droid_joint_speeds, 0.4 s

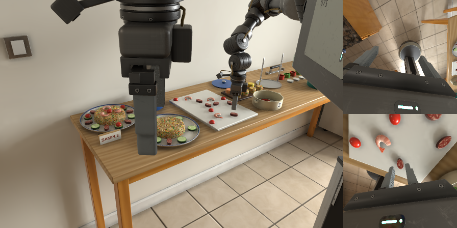R joints 64 83 -110 127 -52 -28 -41, 236 -465 64, 0 0 -100, -25 -97 0, 29. L joints 139 38 -135 99 -75 35 140, 514 369 441, 0 0 -100, 0 -100 0, 110. Torso joints 888. Camera 477 669 604, 4 -89 -46, -100 -5 1

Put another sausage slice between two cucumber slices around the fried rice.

[-0.02, 0.01, 0.00, -0.01, 0.03, 0.00, 0.03, 0.73, 0.00, 0.00, 0.00, 0.00, 0.00, 0.00, 0.00, 0.00, 0.000]
